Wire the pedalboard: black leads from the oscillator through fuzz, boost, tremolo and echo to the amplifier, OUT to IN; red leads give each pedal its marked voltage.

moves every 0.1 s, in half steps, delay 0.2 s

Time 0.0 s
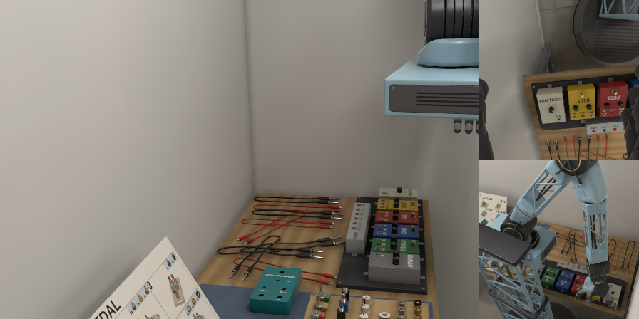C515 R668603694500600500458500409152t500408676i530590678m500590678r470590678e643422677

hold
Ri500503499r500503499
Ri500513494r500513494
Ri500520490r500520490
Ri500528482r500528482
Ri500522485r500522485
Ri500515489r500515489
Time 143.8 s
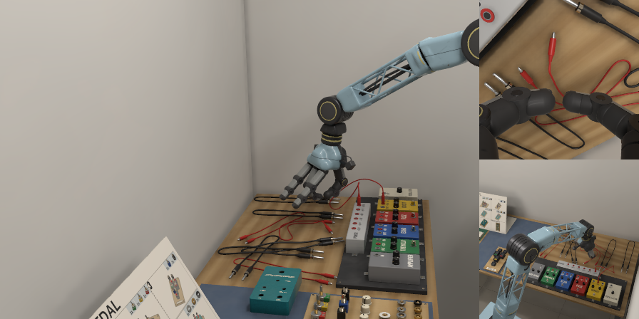C515 R556656678487599504414491450006t500484658i530623659m500513660r470625657e647536611

R505562496491510495500t500500501i500503497m500501501r500503498e470522517
R505548496492508497500
R503534497495504498500i500505496
R502518499i500505496
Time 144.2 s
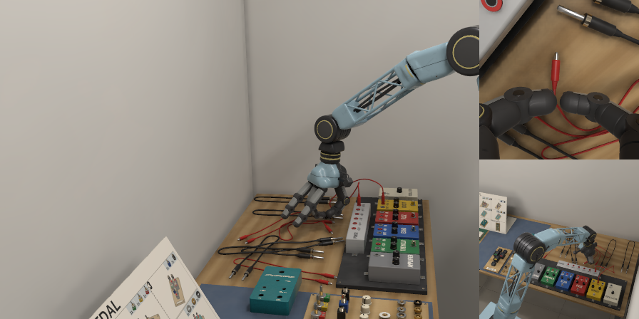C515 R557670677492600498410491457003t500485658i530620661m500511659r470625657e641542616

hold
hold
hold
R500502500500502500500
R501506502
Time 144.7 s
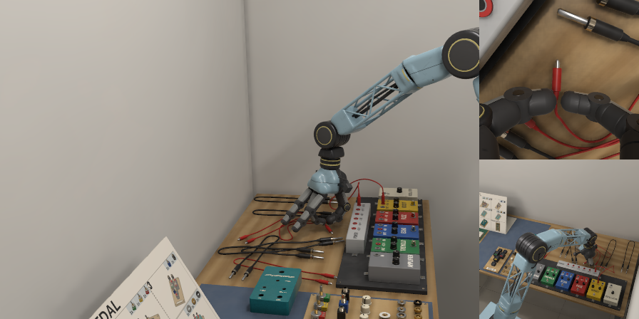C515 R557674677492600496410491458004t500485658i530623658m500512660r470625657e639544618

R501510502
R502512499
R502512499
R500510500
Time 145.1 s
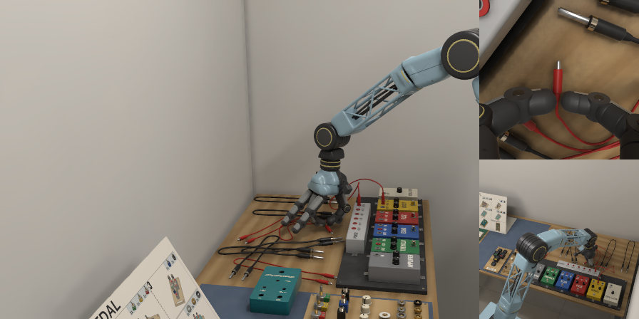C515 R557675677492600496409491459004t500485658i530623658m500512660r470625657e638544618

R500510500
R500512500
R500512500t500500499
R500512500
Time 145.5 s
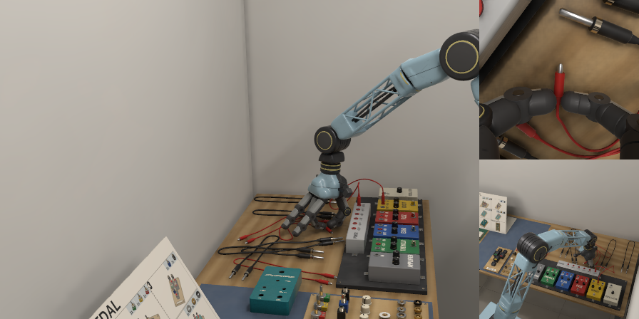C515 R558678677492600496409491459004t500485658i530623658m500512660r470625657e637545619

R500500500
hold
hold
hold
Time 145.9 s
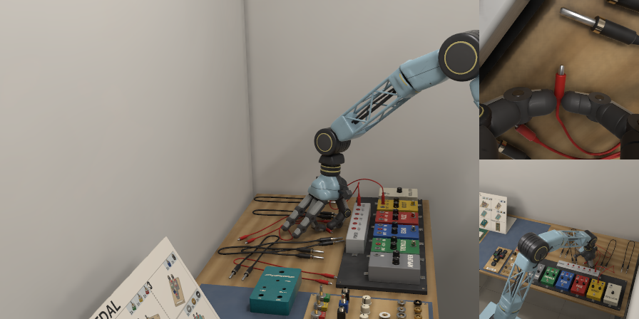C515 R558679677492600496409491459004t500485657i530623658m500513660r470625657e637545620

Rt500501501
hold
hold
R500496500
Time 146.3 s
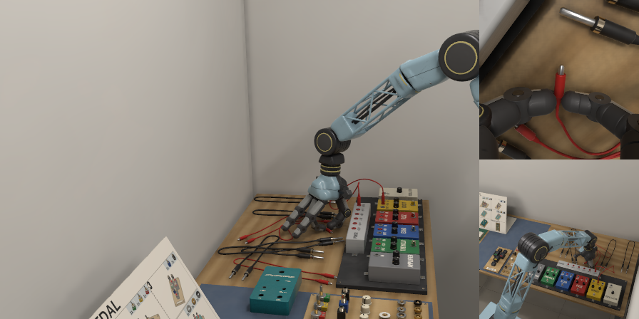C515 R558679677492600496409491459004t500485658i530623658m500513660r470625657e637545620

Rt500501500i500501499m500499500
R500496500t500502499i500499500m500496498r500498502
Rt500503498i500496504m500495497r500494505
Ri500494505m500495497r500492507
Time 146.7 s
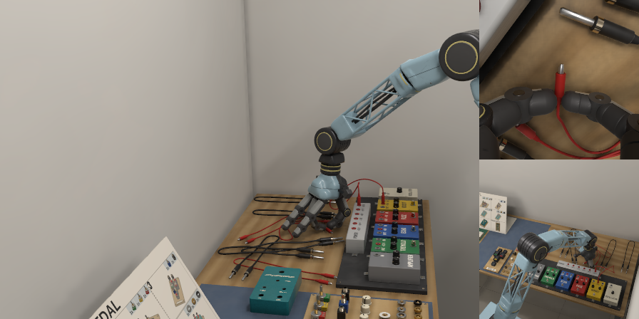C515 R558678677492600496409491459004t500486658i530623659m500513660r470625657e637545619

Rt500503498i500495504m500495498r500492506
Ri500494505r500492506
Rt500503498i500493505r500492506
R500494500i500494504r500492505
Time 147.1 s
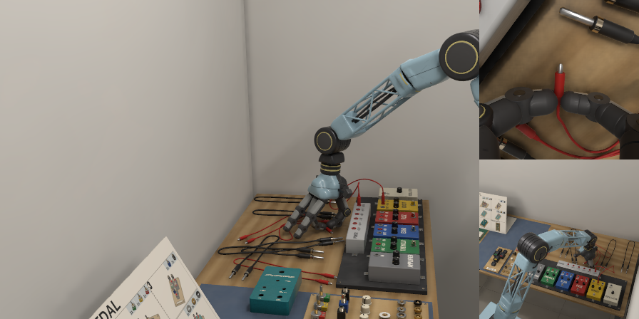C515 R558678677492600496409491459002t500486658i530616664m500512660r470616664e637545619

R500484500i500496503r500492505
R500472500r500492505
R500468500i500502499m500494497r500492505
R500478500
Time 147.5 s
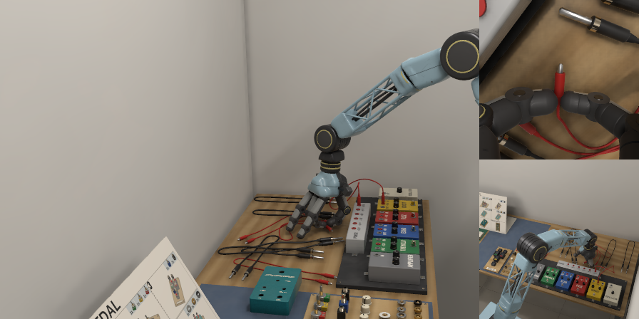C515 R558676677492600496409491459002t500486658i530606671m500512660r470607670e638544619

hold
hold
hold
hold
Re492500490
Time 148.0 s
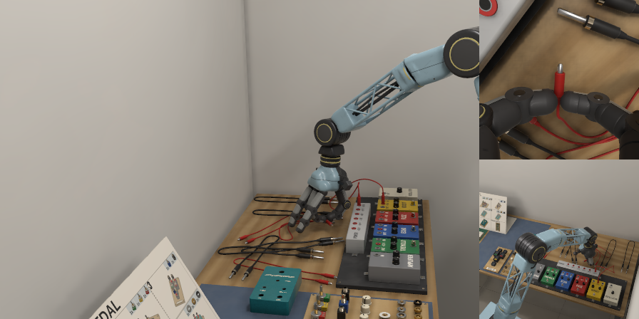C515 R558672677492600496409491459002t500486658i530608670m500511660r470600675e639543618

Re485500480
Re482500477
Re483500479
Re483502479
